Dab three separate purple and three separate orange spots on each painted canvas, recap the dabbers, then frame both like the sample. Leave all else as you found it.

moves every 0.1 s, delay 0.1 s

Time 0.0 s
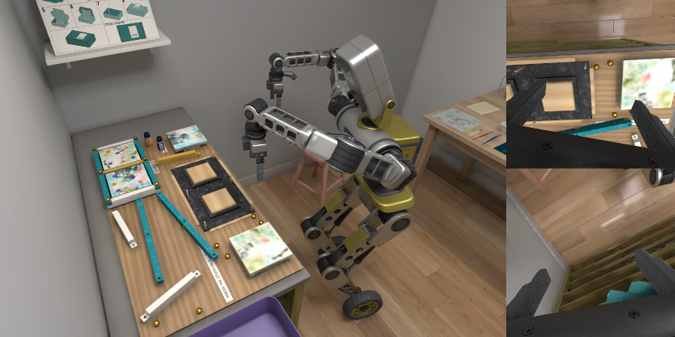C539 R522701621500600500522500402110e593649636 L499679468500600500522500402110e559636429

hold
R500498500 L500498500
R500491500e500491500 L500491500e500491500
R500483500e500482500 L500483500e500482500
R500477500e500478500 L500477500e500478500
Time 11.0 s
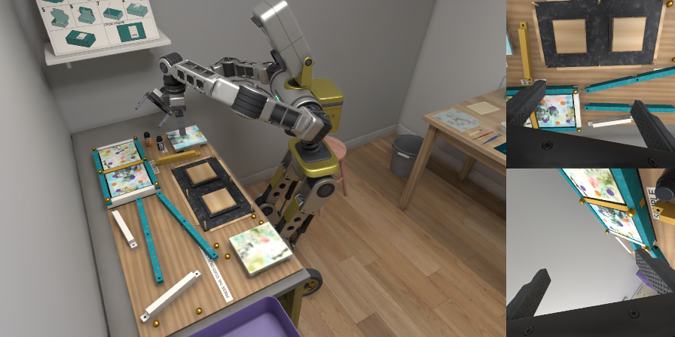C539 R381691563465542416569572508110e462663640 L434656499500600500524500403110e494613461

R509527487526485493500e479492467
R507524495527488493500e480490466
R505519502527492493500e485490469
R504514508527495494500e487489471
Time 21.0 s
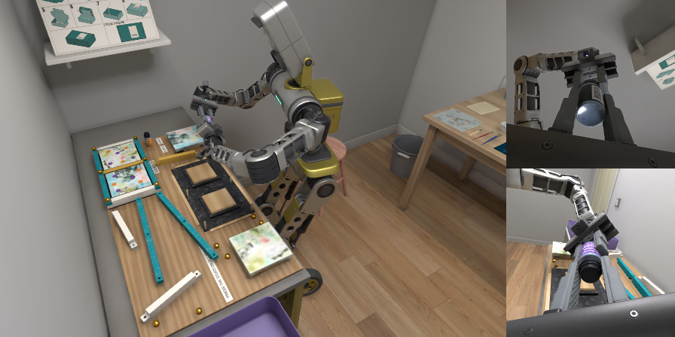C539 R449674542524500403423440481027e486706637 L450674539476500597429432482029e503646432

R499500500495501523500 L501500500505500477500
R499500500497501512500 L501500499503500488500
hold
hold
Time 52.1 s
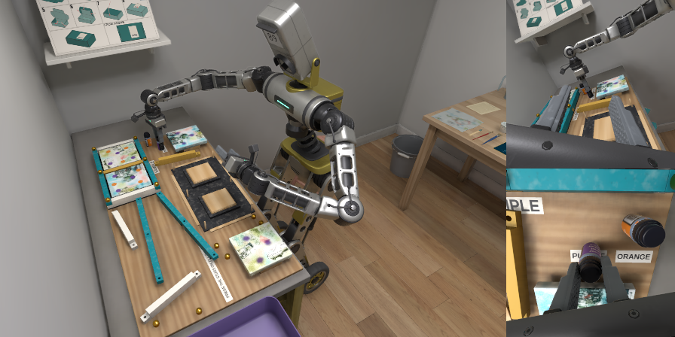C539 R385721572501600499432501574027e441668618 L471674489444500583567559546050e570692431

R501501499500500500517
hold
R500501500
hold
hold
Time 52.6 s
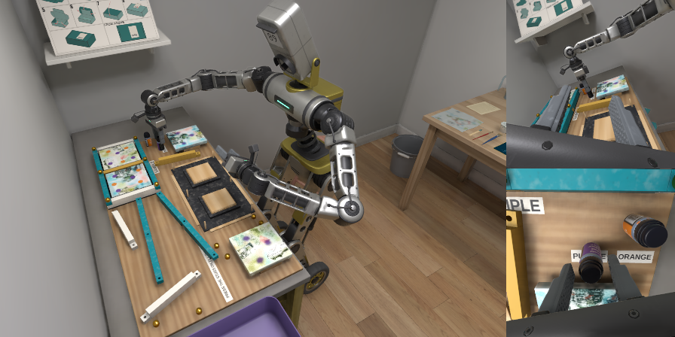C539 R385722571501600499432501574044e441668618 L471675489444500583567559546050e570692431

hold
R500495500
R500489500
R500483500
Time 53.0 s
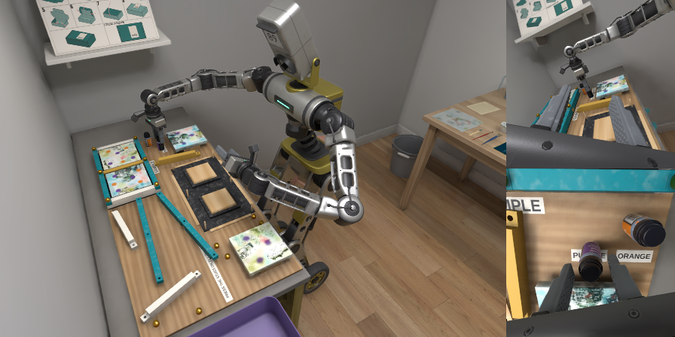C539 R385720571501600499432501574044e441667618 L471675489444500583567559546050e570692431

R500480500e498491500
R500482500e498491500
R500487500
R500494500
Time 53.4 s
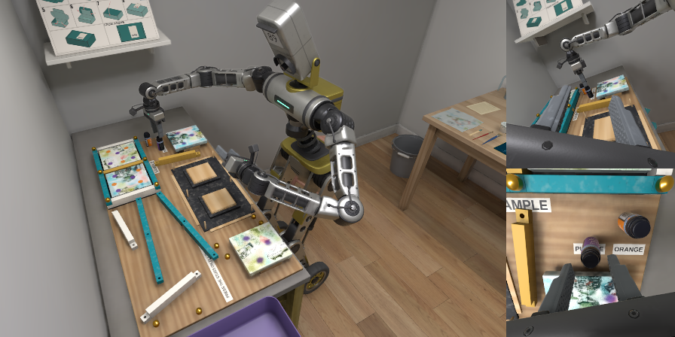C539 R385712571501600499433501574044e440664618 L471675489444500583567559546050e570692431

hold
hold
B500500501
B500500511
B500500528
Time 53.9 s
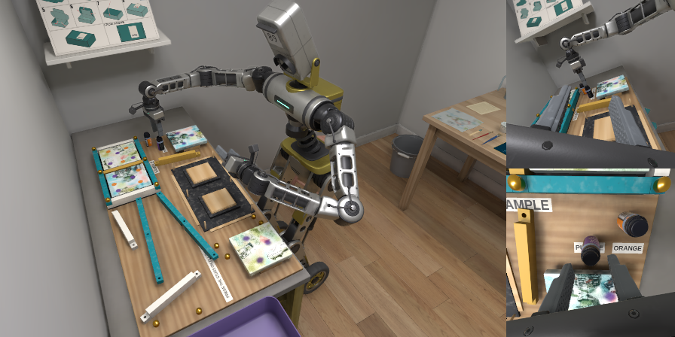C539 R385712571501600499432501574044e439664617 L471674489443500582567559546050e572692431

R500499498 B500500544
B500500550
R500500499 L501500499 B500500545
B500500531
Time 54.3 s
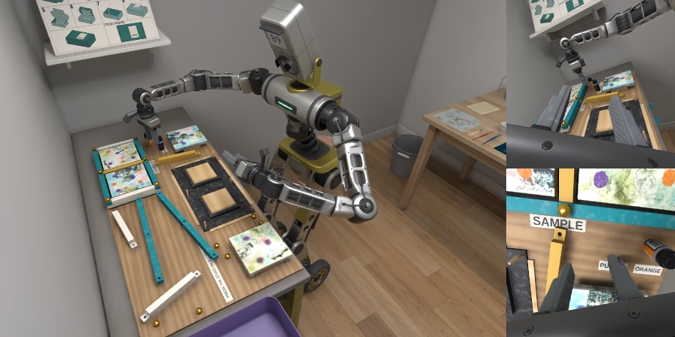C539 R384711549501600499423501564044e431664601 L479675479433500574560559554050e588692436

R500500501 B500500513
R500500502 L498500501
hold
hold
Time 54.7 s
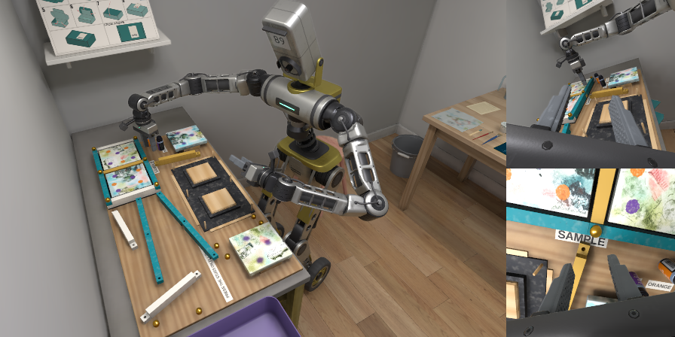C539 R384712543501600500421501561044e430664598 L482674476430500572558559556050e590692437

L501500500
R500500500
L500500500
hold
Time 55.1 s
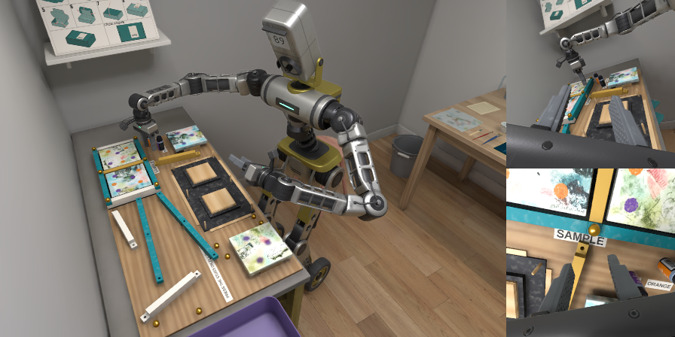C539 R384712543501600499421501561044e430664598 L482675476430500572558559556050e590692437

hold
R500500501500500500505
R497500506500499500500
R494499514
R489498527500497500500
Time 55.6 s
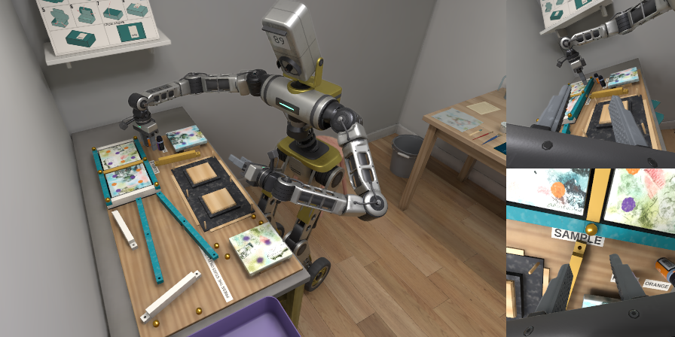C539 R382711546501600499420501560049e430664600 L482675476430500572558559556050e590692437

R484497538500496501500
R481497545500496501500
R481497547501495500500
R482497545501495500500
